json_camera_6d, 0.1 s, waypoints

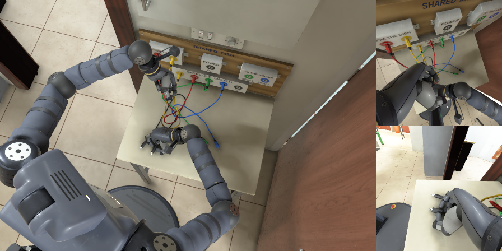R -136 95 1413, -29 62 73, -77 -61 20, 7, tips 18 31 106, 18 63 108, 6 44 74, -10 40 66, -22 40 59. L -52 -94 1219, 29 90 34, -22 40 -89, 10, tips 17 -29 107, 18 -65 108, 6 -44 74, -10 -40 67, -21 -39 60. Base. Camera 1368, 0 -31 -95
{"right": {"position": [-0.136, 0.095, 1.413], "rotation": [-0.568, 0.500, -0.653, -0.769, -0.606, 0.204], "gripper": 0.007, "thumb": [0.018, 0.031, 0.106], "index": [0.018, 0.063, 0.108], "middle": [0.006, 0.044, 0.074], "ring": [-0.010, 0.040, 0.066], "little": [-0.022, 0.040, 0.059]}, "left": {"position": [-0.052, -0.094, 1.219], "rotation": [0.930, -0.182, -0.319, -0.225, 0.405, -0.886], "gripper": 0.010, "thumb": [0.017, -0.029, 0.107], "index": [0.018, -0.065, 0.108], "middle": [0.006, -0.044, 0.074], "ring": [-0.010, -0.040, 0.067], "little": [-0.021, -0.039, 0.060]}, "base": [0.000, 0.000, 0.000]}

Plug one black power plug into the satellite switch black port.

{"right": {"position": [-0.136, 0.095, 1.413], "rotation": [-0.568, 0.500, -0.654, -0.769, -0.606, 0.205], "gripper": 0.000, "thumb": [0.018, 0.034, 0.106], "index": [0.019, 0.056, 0.108], "middle": [0.006, 0.044, 0.074], "ring": [-0.010, 0.040, 0.065], "little": [-0.021, 0.040, 0.059]}, "left": {"position": [-0.052, -0.093, 1.219], "rotation": [0.930, -0.182, -0.319, -0.225, 0.405, -0.886], "gripper": 0.011, "thumb": [0.019, -0.028, 0.106], "index": [0.018, -0.065, 0.108], "middle": [0.006, -0.044, 0.075], "ring": [-0.010, -0.040, 0.067], "little": [-0.021, -0.039, 0.060]}, "base": [0.000, 0.000, -0.001]}
